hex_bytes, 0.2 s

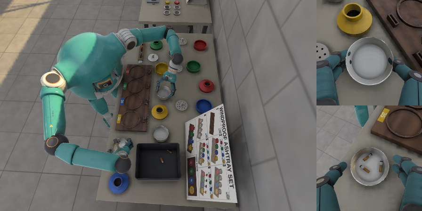R -226 940 250, -28 79 55, 89 0 46, 99, tips 0 -58 146, 12 58 147, -12 58 147. L 26 954 612, -34 79 -51, -84 0 55, 82, tips 0 51 145, 12 -48 146, -12 -48 147. Base. Camera 992, -1 88 47, 100 1 0

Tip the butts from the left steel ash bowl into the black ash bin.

77A8058AE80080080057C8008108008007BB8008007BB8007A37FE877800800800786800800800800800800800800800800800800
